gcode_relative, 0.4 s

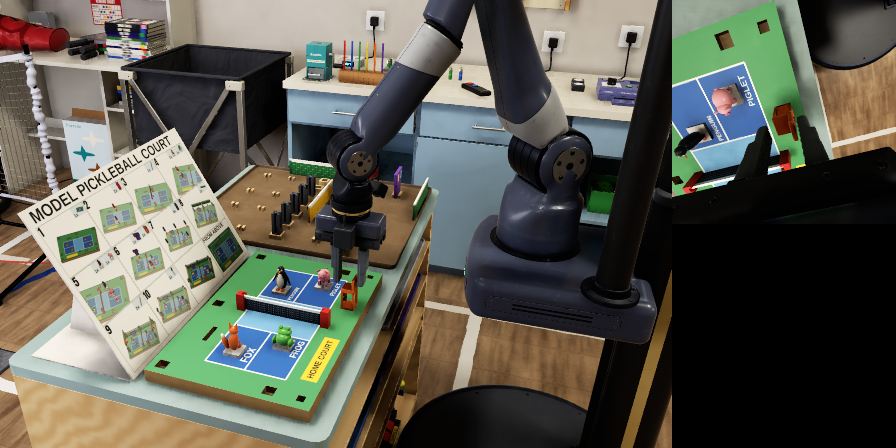R 365 203 86, 0 -1 -100, -100 3 0, 32. Base. Camera 120 1118 656, 25 -86 -44, -96 -29 1

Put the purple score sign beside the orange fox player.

G91 G1 X3.4 Y-66.6 Z39.9 A0.0 B0.0 C0.0 S24.0
